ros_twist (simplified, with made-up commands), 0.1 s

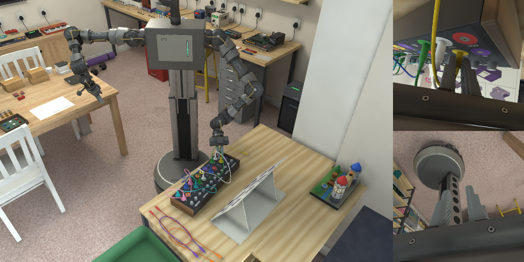R 218 -509 1036, -24 20 -95, -62 -79 -1, 24. L 546 303 879, 76 15 -63, -21 98 -2, 10. Base. Camera 1872 294 2115, -78 -8 -62, -9 100 -2

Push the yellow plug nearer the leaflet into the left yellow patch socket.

right_twist: {linear: {x: 0.000, y: 0.000, z: 0.000}, angular: {x: 0.00, y: 0.00, z: 0.00}}
right_gripper: {position: 0.024}
left_twist: {linear: {x: 0.000, y: 0.000, z: 0.000}, angular: {x: 0.01, y: -0.04, z: 0.00}}
left_gripper: {position: 0.025}
cmd_vel: {linear: {x: 0.000, y: 0.000}, angular: {z: 0.00}}
